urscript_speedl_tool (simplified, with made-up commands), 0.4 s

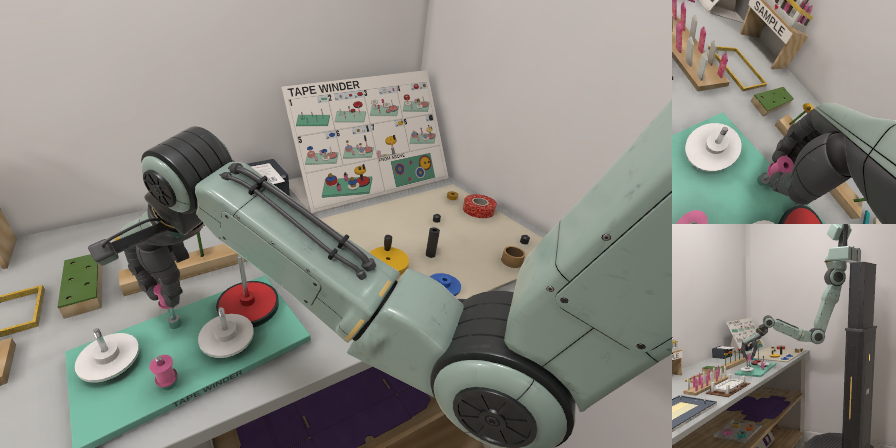R -252 396 429, 0 100 0, -74 0 68, 12, tips 20 40 148, 30 71 150, 9 71 149, -13 51 68. Base. Camera 483, 0 54 84, 100 0 0

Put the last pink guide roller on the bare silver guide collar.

speedl(in_tool([0.000, 0.002, 0.034, 0.00, 0.00, 0.00]), a=5)
rq_move(255)
set_thumb([-0.002, -0.002, 0.001])
set_index([0.000, 0.003, 0.000])
set_middle([0.000, 0.000, 0.000])
set_ring([0.000, 0.000, 0.000])
set_base([0.000, 0.000, 0.000])
